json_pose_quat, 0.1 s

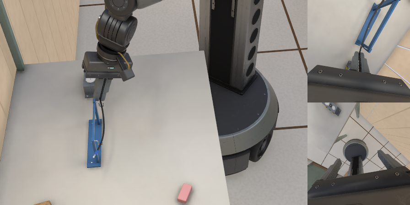R 356 -151 288, 0 0 -100, 0 -100 0, 110. L 656 58 78, 31 -16 -94, 75 -56 34, 4. Camera 1246 728 1031, -51 -43 -75, -59 81 -6
{"right": {"position": [0.356, -0.151, 0.288], "rotation": [0.000, -1.000, 0.000, 0.000], "gripper": 0.110}, "left": {"position": [0.656, 0.058, 0.078], "rotation": [0.144, 0.878, 0.446, 0.103], "gripper": 0.004}}

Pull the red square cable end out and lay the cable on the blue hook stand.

{"right": {"position": [0.357, -0.151, 0.288]}, "left": {"rotation": [0.144, 0.877, 0.446, 0.103], "gripper": 0.000}}
